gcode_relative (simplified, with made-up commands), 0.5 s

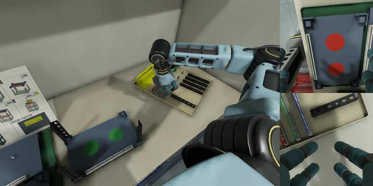R 379 -431 1012, -4 -31 -95, -99 13 0, 22, tips 19 -20 131, 19 19 131, -19 19 131, -19 -19 131. L 333 398 1056, -1 -8 -100, 99 -17 0, 112, tips 19 66 131, 19 -66 131, -19 -66 131, -19 66 131. Base. Head -39 46. Camera 115 -51 1446, 54 -44 -72, -63 -78 0

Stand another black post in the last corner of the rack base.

T1 G91 G1 X-18.7 Y-51.2 Z-19.7 A-10.9 B2.9 C-30.5 S23.0
